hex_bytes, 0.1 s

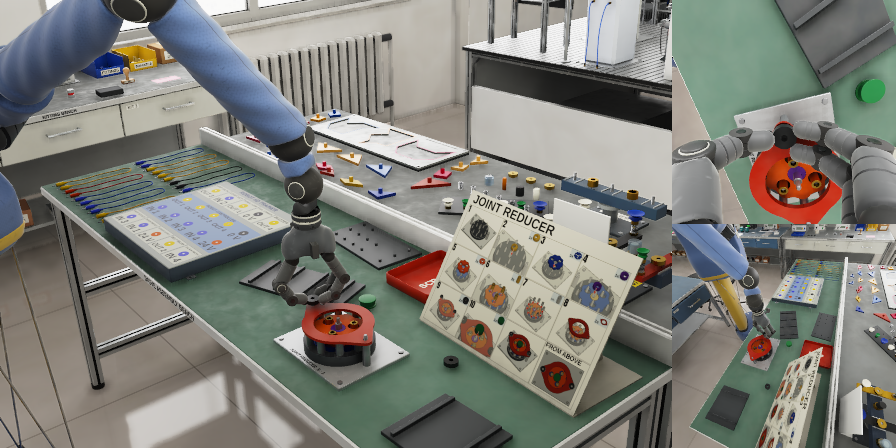R -95 827 1440, 0 100 0, 94 0 33, 19, tips 0 -23 158, 15 20 160, -15 18 160. Base. Camera 905, -2 41 91, 100 6 0

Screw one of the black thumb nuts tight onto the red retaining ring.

8077FE80080480596FF928007E380C80081C80F800815809800800800
